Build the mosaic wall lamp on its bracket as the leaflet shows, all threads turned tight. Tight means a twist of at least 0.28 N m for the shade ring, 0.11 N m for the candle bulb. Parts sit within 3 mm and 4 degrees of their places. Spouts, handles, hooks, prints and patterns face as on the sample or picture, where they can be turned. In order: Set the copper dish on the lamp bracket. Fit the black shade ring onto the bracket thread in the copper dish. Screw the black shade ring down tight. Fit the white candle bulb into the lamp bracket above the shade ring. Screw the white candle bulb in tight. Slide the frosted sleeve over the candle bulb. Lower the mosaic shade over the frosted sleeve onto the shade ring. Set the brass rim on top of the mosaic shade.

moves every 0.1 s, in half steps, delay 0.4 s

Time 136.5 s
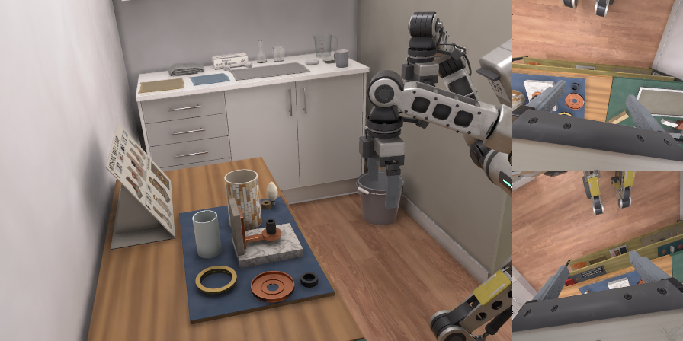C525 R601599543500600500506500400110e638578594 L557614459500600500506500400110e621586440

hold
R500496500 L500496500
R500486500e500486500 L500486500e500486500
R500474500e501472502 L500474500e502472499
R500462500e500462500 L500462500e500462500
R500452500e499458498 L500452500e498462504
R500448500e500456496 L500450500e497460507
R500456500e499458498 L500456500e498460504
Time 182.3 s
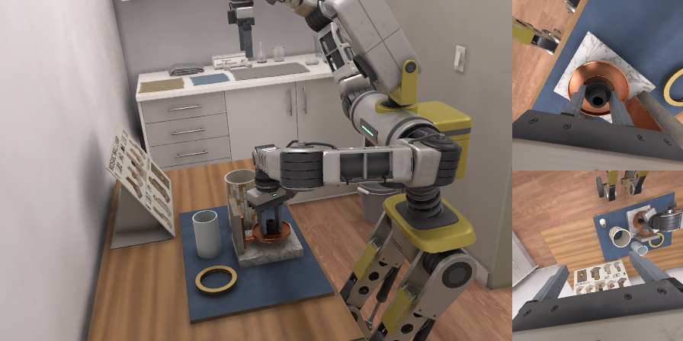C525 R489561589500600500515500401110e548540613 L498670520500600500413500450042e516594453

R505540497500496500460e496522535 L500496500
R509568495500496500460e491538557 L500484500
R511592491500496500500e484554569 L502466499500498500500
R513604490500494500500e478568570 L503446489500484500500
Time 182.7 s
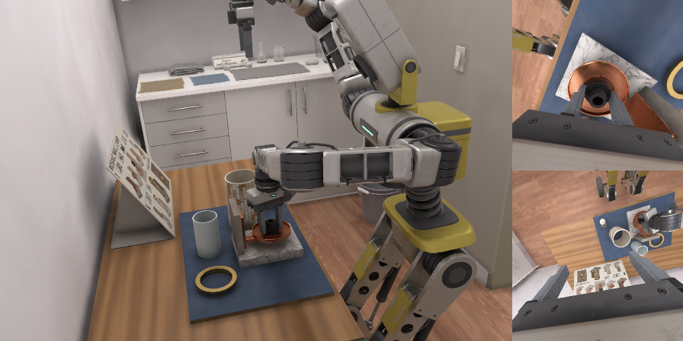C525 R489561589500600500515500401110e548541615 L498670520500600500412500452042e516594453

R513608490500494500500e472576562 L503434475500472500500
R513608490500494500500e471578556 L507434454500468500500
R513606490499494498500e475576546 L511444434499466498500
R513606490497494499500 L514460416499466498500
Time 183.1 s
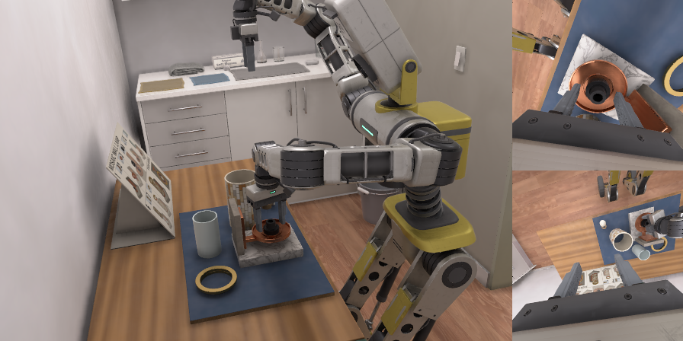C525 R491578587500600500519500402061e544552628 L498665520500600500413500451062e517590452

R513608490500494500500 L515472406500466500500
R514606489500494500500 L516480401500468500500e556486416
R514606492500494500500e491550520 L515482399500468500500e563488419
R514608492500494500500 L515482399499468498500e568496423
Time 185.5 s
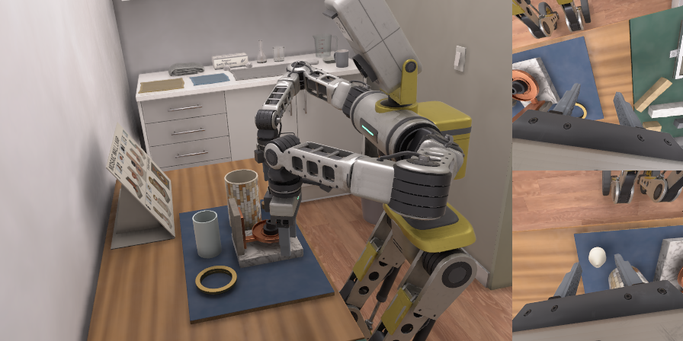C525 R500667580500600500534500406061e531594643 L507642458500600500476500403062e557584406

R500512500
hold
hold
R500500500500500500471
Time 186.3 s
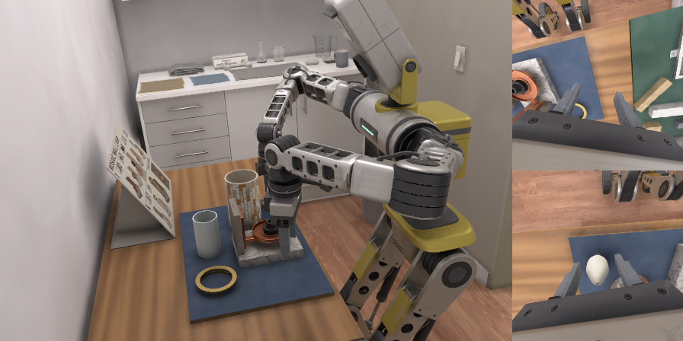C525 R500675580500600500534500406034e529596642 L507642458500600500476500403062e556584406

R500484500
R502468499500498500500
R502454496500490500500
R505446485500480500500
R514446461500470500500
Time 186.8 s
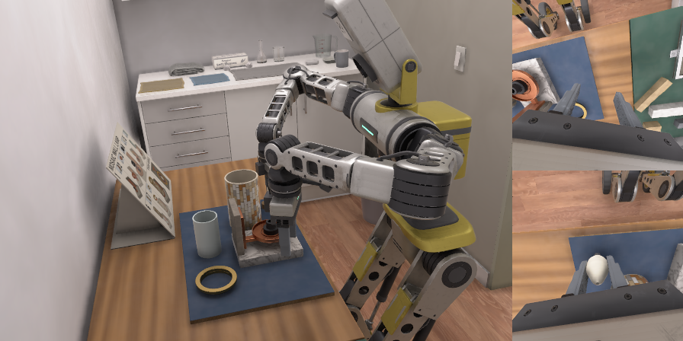C525 R500673580500600500534500406034e529596642 L507642458500600500476500403062e556584406

R522452437500466500500e461462463
R530462416500464500500e442456440
R532472403500464500500e431458423
R525478395500464500500
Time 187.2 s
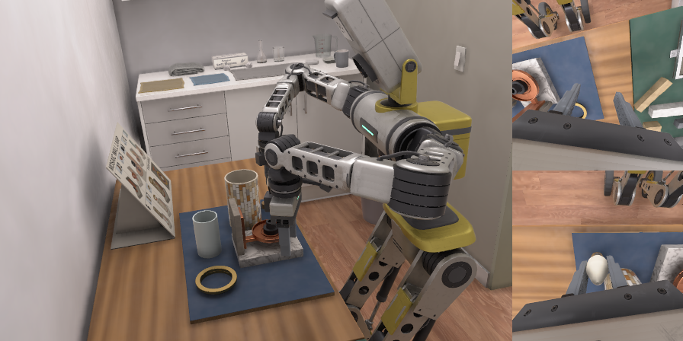C525 R502663576500600500547500412034e529593641 L507642458500600500476500403062e556584406

R513480396499464498500
R497482396499462498500
R482482398500462500500
R467482398500466500500e462486401
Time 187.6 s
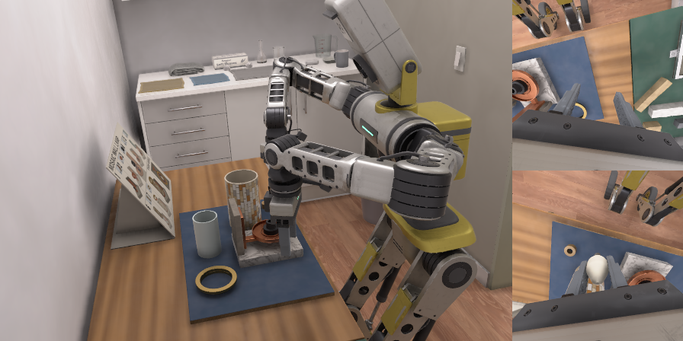C525 R508657556500600500569501427034e515584626 L507642458500600500476500403062e557584406

R461482402498470501500
R462488415498470501500
R470498436498472501500
R482506464500480500500
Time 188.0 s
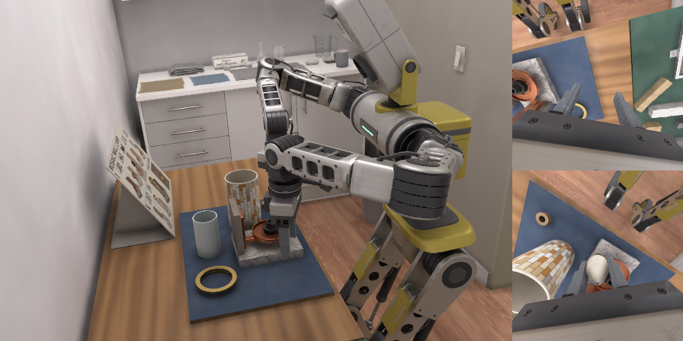C525 R504653534500600501586500449034e504580604 L507642458500600500476500403062e556584406

R492508486500488500500
hold
R500502500498498501500
hold
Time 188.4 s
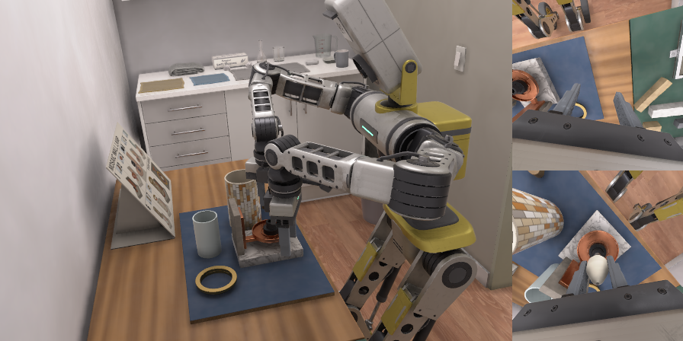C525 R498652520500600501594500466034e500582590 L507642458500600500476500403062e556584406

hold
hold
R499504503
R499508503
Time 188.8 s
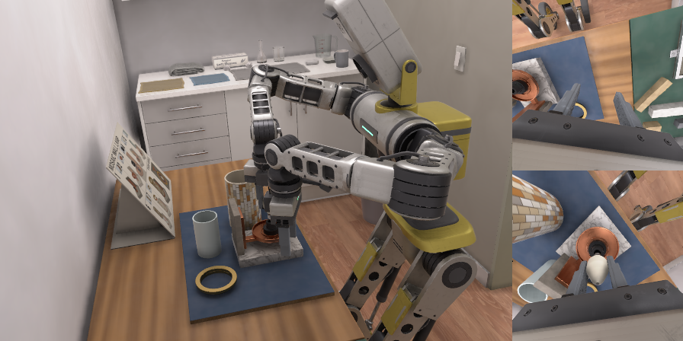C525 R498652520500600500595500469034e500582590 L507642458500600500476500403062e557584406

R499510503
R500510500
R500510500
R500510500
R500510500
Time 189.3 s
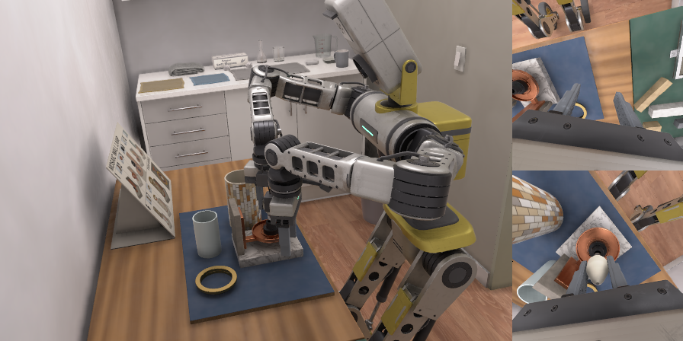C525 R498654520500600500595500469034e500583590 L507642458500600500476500403062e557584406

R500510500
R500510500
R500508500
R500500500
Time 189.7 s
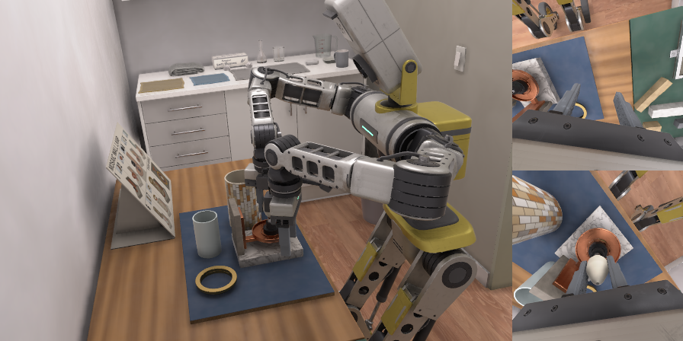C525 R498656520500600500595500469034e499584590 L507642458500600500476500403062e557584406

hold
hold
hold
hold
hold
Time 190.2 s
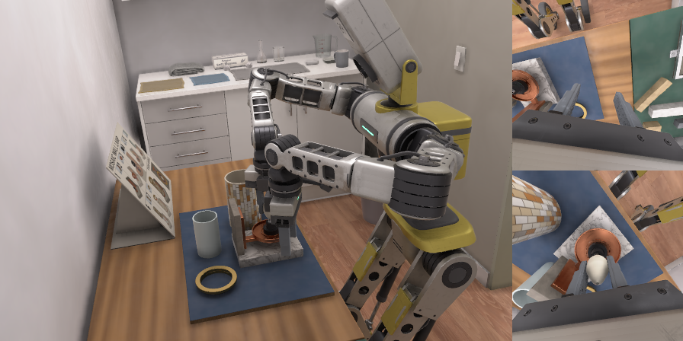C525 R498657520500600500595500469034e499585590 L507642458500600500476500403062e557584406

R500500500500544500500
R500500500500588500500
R500500500500604500500e503486498
R500500500500604500500
R500500500500604500500
R500500500500606500500e504484495
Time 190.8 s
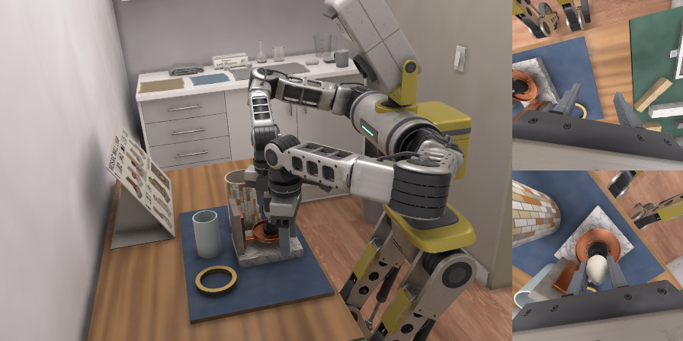C525 R498657520500600500586500449034e499584590 L507642458500600500476500403062e557584406

R500500500500606500500
R500500500500606500500e506480494
R500500500500604500500
R500500500500604500500
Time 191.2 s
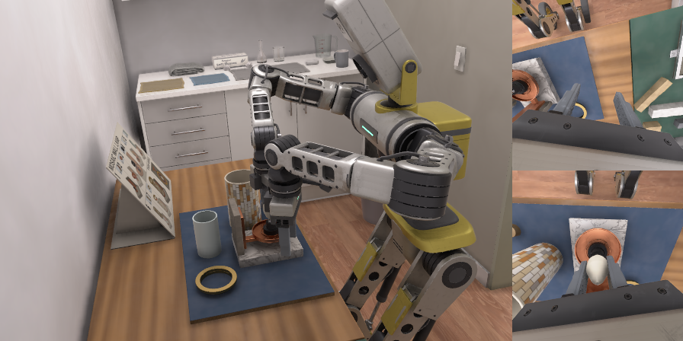C525 R498657520500600500516500401034e500581589 L507642458500600500476500403062e557584406

R500500500500606500500e507478493
R500500500498606501500
R499500498500604500500
R499500498500604500500e509478488
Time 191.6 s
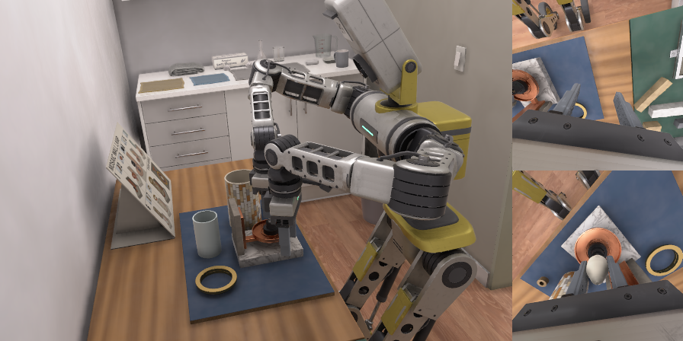C525 R498657520500600500450500413034e501577588 L507642458500600500476500403062e557584406

R499500498498606501500
R499500498500606500500
R499500498500606500500e514474484
R499500498501604502500
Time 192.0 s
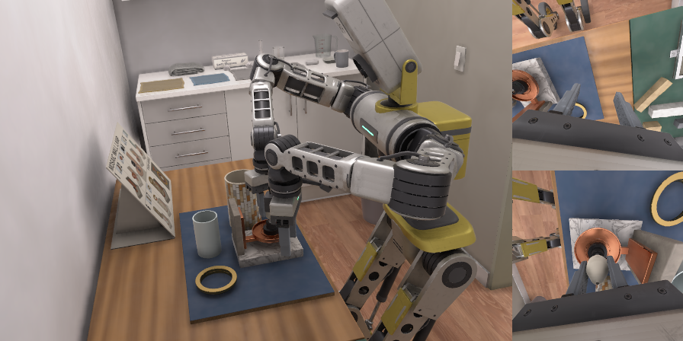C525 R498657520500600500404500473034e503572586 L507642458500600500476500403062e556584406

R499500498501604502500
R499500498500606500500
R499500498500606500500
R499500498501604502500e520468476
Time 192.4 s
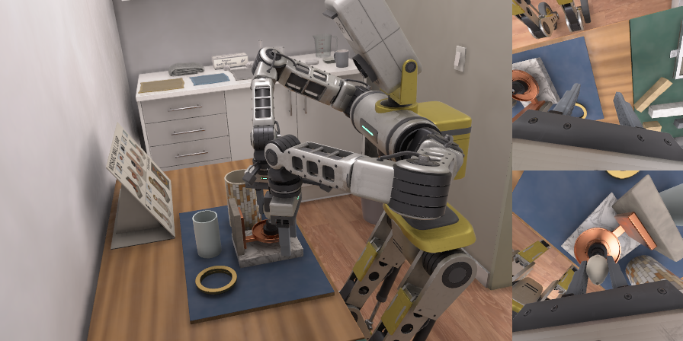C525 R498657520500600500418500557034e506567583 L507642458500600500476500403062e557585406

R499500498501604502500
R499500498501606502500
R498500501500606500500
R498500501500604500500e514484484
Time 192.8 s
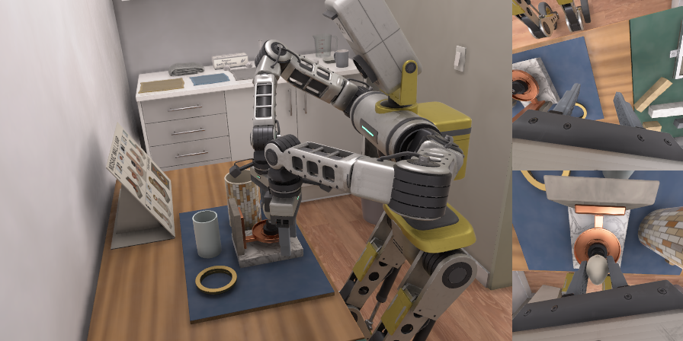C525 R498657520501600500473500596034e509562579 L507642458500600500476500403062e557585406

R498500501501604502500e503496493
R498500501501606502500
R500500500500606500500
R500500500500598500500
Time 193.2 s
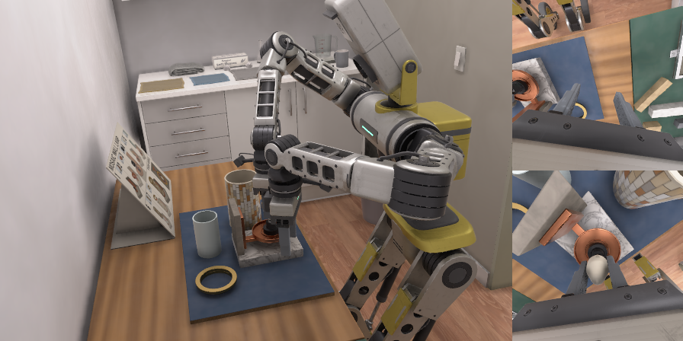C525 R498657520500600499549500587034e513557574 L507642458500600500476500403062e557585406

R500500500500562500500
hold
hold
hold
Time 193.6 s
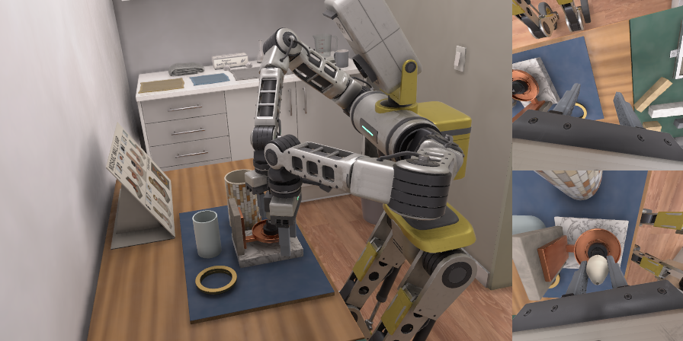C525 R498657520500600500596500528034e516554570 L507642458500600500476500403062e556584406

R500500500500500500513
hold
hold
hold
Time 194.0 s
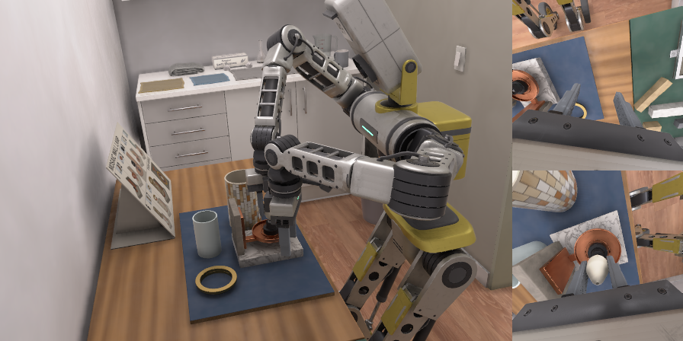C525 R498657520500600500599500510034e517553569 L507642458500600500476500403062e557584406

R500500500502476499500
R500500500502436499500
R498500501500406500500
R500500500498396501500
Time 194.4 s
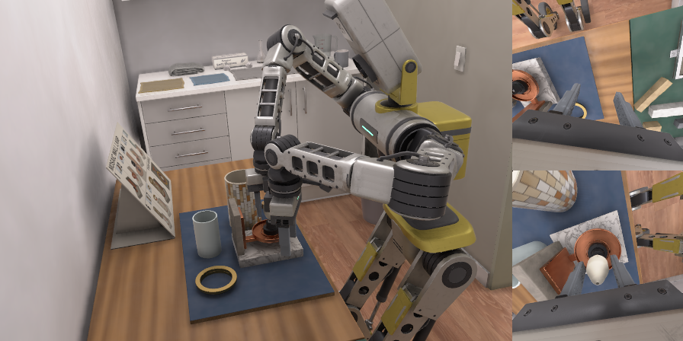C525 R498657520500600500599500510047e517553569 L507642458500600500476500403062e557584406

R500500500500396500500
R500500500500396500500
R500500500500396500500
R501500502500396500500
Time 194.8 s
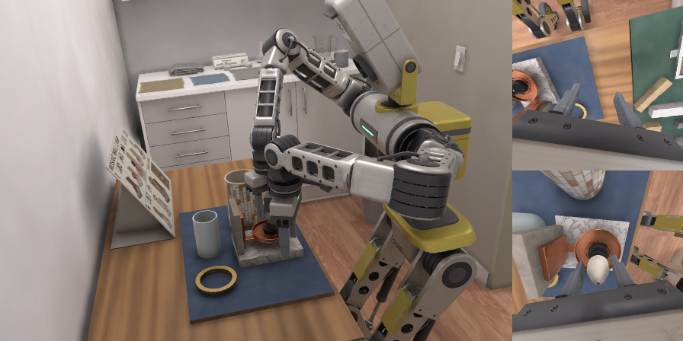C525 R498657520500600500576500565047e512557575 L507642458500600500476500403062e557584406

R500500500500396500500
R500502500500396500500
R500502500500396500500
R500500500500396500500
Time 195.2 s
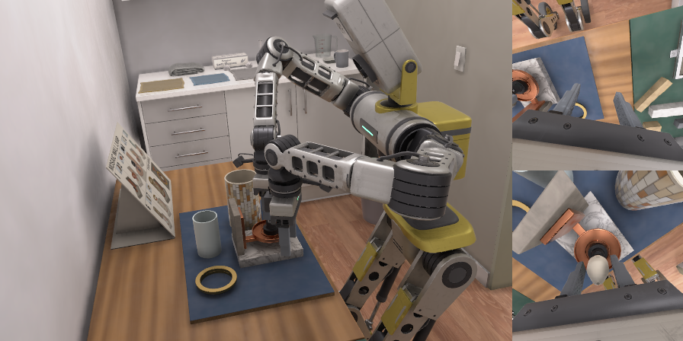C525 R498657520500600500509500600047e508563580 L507642458500600500476500403062e557584406

R500500500500396500500
R500500500500396500500e491520512
R500500500500396500500
R500500500500396500500
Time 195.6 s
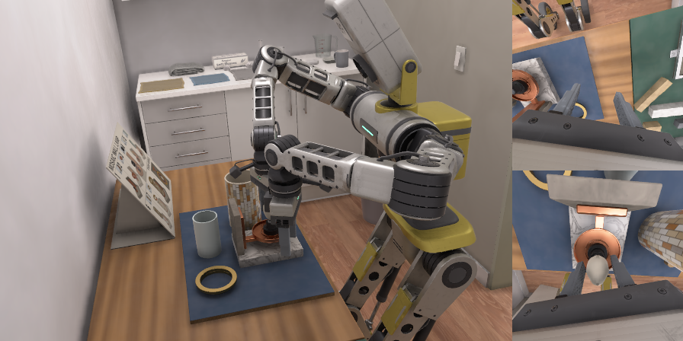C525 R498657520500600500437500577047e504570584 L507642458500600500476500403062e557584406

R500500500500396500500
R500500500500396500500e494516506
R500500500500396500500
R500500500500396500500
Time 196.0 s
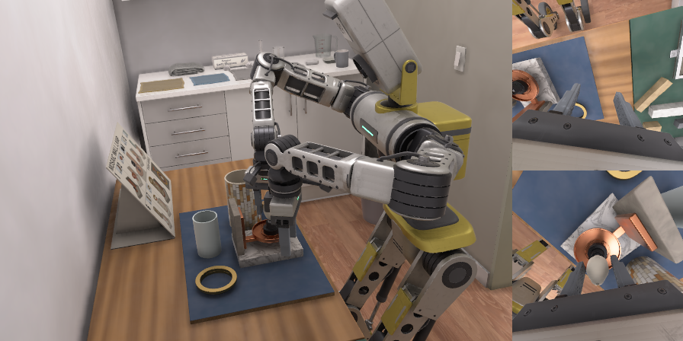C525 R498657520500600500400500501047e502575587 L507642458500600500476500403062e557585406

R500500500500396500500
R500500500500396500500e496514505
R500500500500396500500
R502500499500396500500
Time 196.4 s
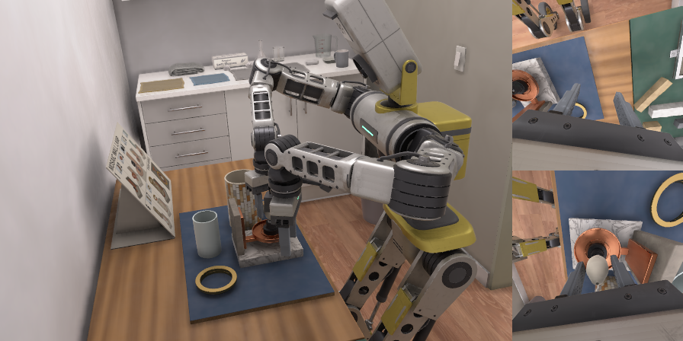C525 R498657520500600500421500438047e501579588 L507642458500600500476500403062e557584406

R500500500500396500500
R500500500500396500500e497510499
R500500500500396500500
R500500500500396500500
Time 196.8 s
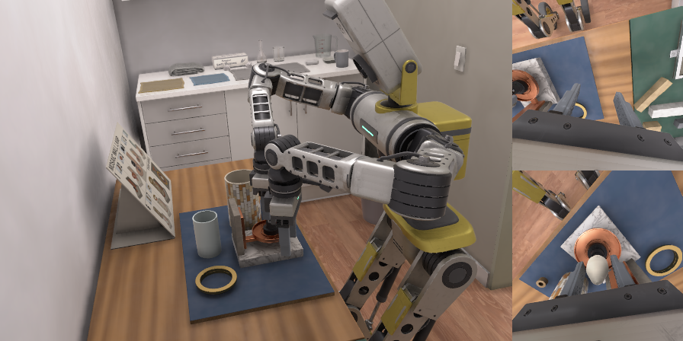C525 R498657520500600500496500400047e500582590 L507642458500600500476500403062e557585406

R500502500500396500500
R500500500501394502500e498510504
R500500500500418500500
R500500500500460500500
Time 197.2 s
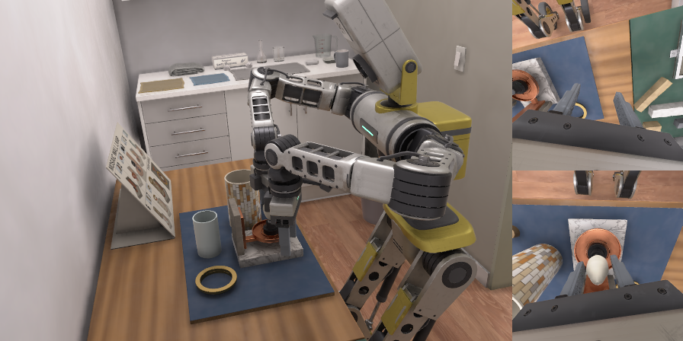C525 R498657520500600500560499420047e499585590 L507642458500600500476500403062e557584406

hold
hold
R500500500500500500485
hold
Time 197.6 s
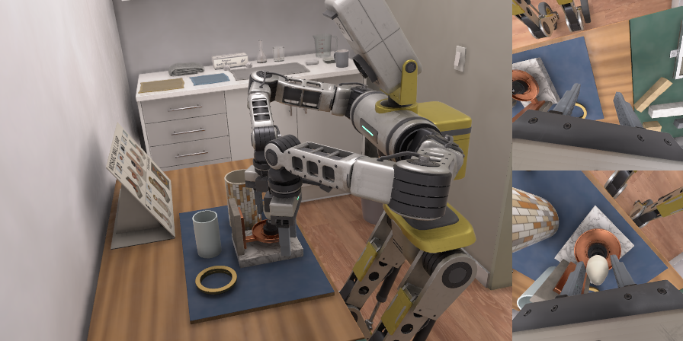C525 R498657520500600500594500465047e499587591 L507642458500600500476500403062e557584406

hold
hold
R500500500500508500500
R500500500500546500497
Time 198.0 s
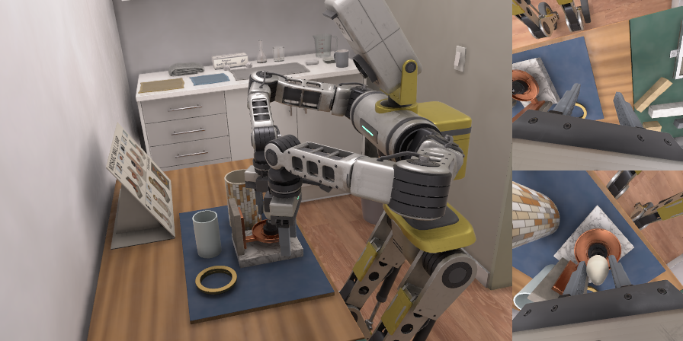C525 R498657520500600500594500465034e499587591 L507642458500600500476500403062e557584406

R500500500500588500500e502488496
R500500500500608500500
R500500500500612500500e504482495
R500500500500612500500
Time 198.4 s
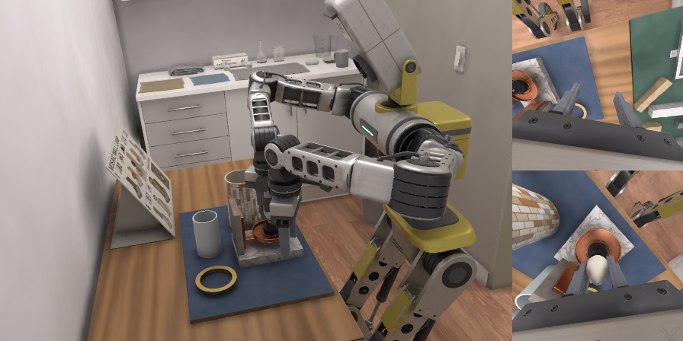C525 R498657520500600500588500452033e499587591 L507642458500600500476500403062e557584406

R500500500500612500500
R500500500500612500500e504484495
R500500500500612500500
R500500500500612500500
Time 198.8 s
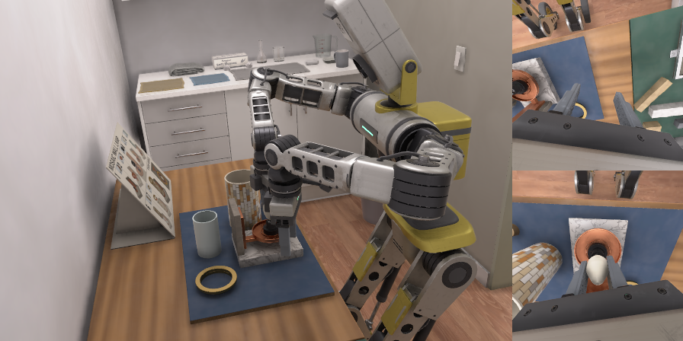C525 R498657520500600500515500401033e500583590 L507642458500600500476500403062e557585406

R500500500499612498500e506482494
R500500500499612498500
R500500500500612500500
R500500500500612500500
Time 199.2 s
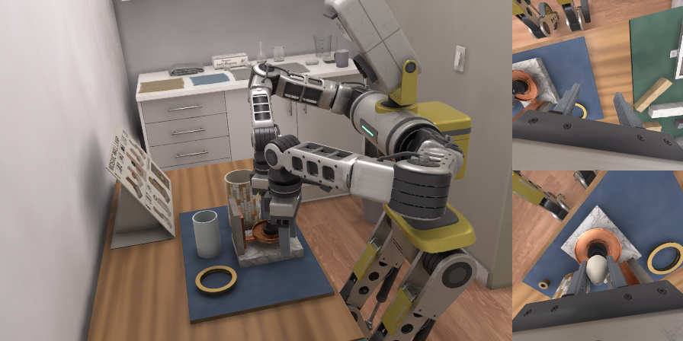C525 R498657520500600500437500422033e500580589 L507642458500600500476500403062e557585406

R500500500500612500500e508476490
R500500500500610500500
R500500500500610500500
R500500500500612500500
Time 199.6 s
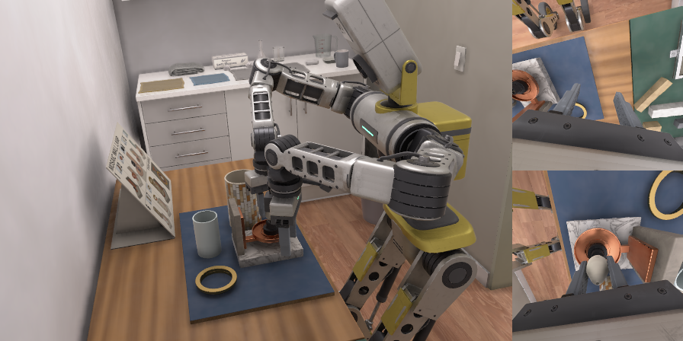C525 R498657520500600500401500484033e502577588 L507642458500600500476500403062e557585406

R500500500500612500500e513472483
R500500500500612500500
R500500500500612500500
R500500500500612500500
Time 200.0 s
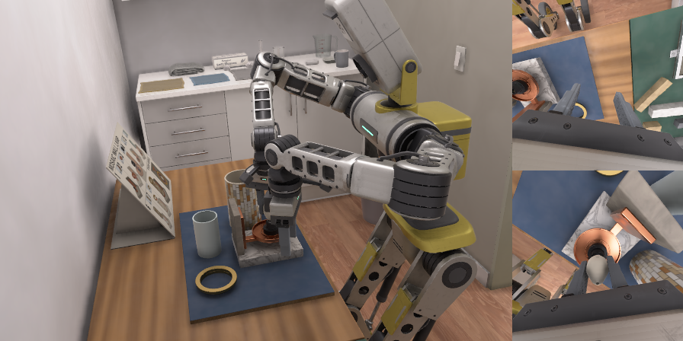C525 R498658520500600500421500561033e503572585 L507642458500600500476500403062e557584406

R500500500500612500500
R500500500500612500500e519470477
R500500500500612500500
R500500500500612500500
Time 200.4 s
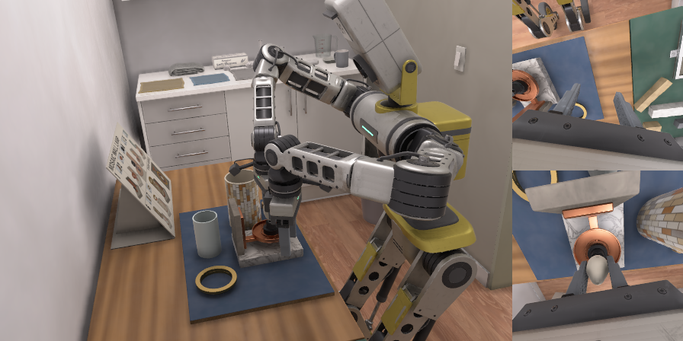C525 R498658520500600500502500600033e506566582 L507642458500600500476500403062e557584406

R500500500500610500500
R500500500500610500500
R500500500500604500500
R500500500500566500500
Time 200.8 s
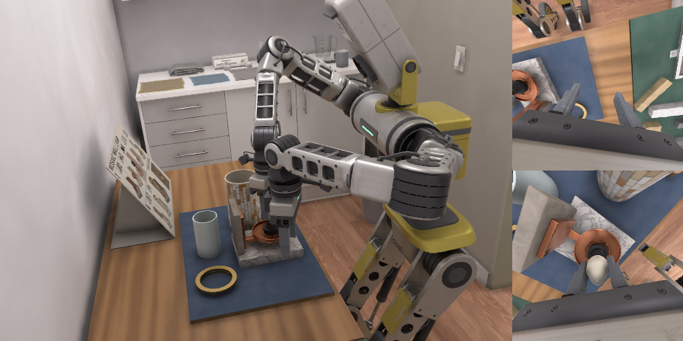C525 R498658520500600500576500566033e510560577 L507642458500600500476500403062e557584406

R500500500500524500500
hold
hold
R500500500500498500513
